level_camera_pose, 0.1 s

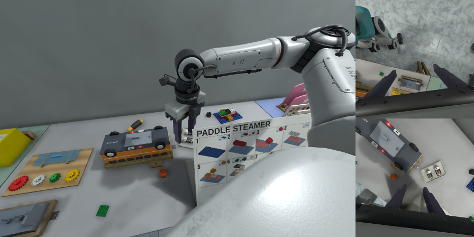R 26 364 300, 1 100 1, 73 -1 69, 58. L -463 227 -165, 0 100 0, -84 0 -55, 128. Base. Head -33 43. Camera 531, 0 68 73, 100 0 0
R507591325501600501573499569058 L384557209500600500416500445128 B500500500 E500500

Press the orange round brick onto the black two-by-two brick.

R497589316500600500582500558058
